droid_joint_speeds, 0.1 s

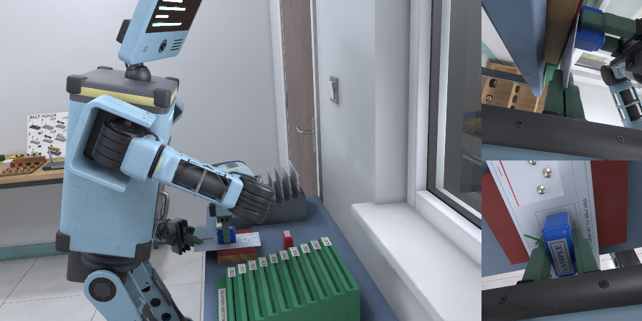R joints 76 4 -100 109 59 -88 -71, 247 58 53, 0 1 -100, -2 -100 -1, 26. L joints -37 14 -17 110 -41 38 -60, 156 74 32, 70 -72 -1, 1 0 100, 0. Torso joints 488. Base. Camera 260 -1280 681, 4 96 -27, 99 -6 -8

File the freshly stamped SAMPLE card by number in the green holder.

[0.14, 0.02, 0.16, 0.24, 0.17, -0.20, 0.11, 1.00, 0.00, 0.00, 0.00, 0.01, 0.00, 0.00, -0.01, 1.00, -0.001, 0.000, 0.000, 0.00]
